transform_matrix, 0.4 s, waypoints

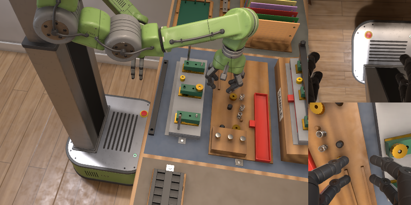R 471 -111 901, 0 -1 -100, -98 19 0, 34, tips 18 -25 147, 18 25 147, -18 24 147, -18 -24 147. L 127 179 603, 0 0 -100, 0 -100 0, 126, tips 18 74 147, 18 -74 147, -18 -74 147, -18 74 147. Base. Camera 357 -750 1692, -10 55 -83, 99 17 -1
right matrix: -0.185 -0.983 -0.003 0.471 -0.983 0.185 -0.005 -0.111 0.006 0.002 -1.000 0.901; gripper: 0.034; thumb: 0.018 -0.025 0.147; index: 0.018 0.025 0.147; middle: -0.018 0.024 0.147; ring: -0.018 -0.024 0.147
left matrix: 1.000 0.000 -0.001 0.127 0.000 -1.000 0.000 0.179 -0.001 0.000 -1.000 0.603; gripper: 0.126; thumb: 0.018 0.074 0.147; index: 0.018 -0.074 0.147; middle: -0.018 -0.074 0.147; ring: -0.018 0.074 0.147
base: 0.000 0.000 0.000

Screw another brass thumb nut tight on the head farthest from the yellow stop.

right matrix: 0.451 -0.892 0.006 0.488 -0.892 -0.451 -0.005 -0.104 0.007 -0.003 -1.000 0.891; middle: -0.018 0.025 0.147; ring: -0.018 -0.025 0.146
left matrix: 1.000 0.000 -0.001 0.126 0.000 -1.000 0.000 0.180 -0.001 0.000 -1.000 0.602
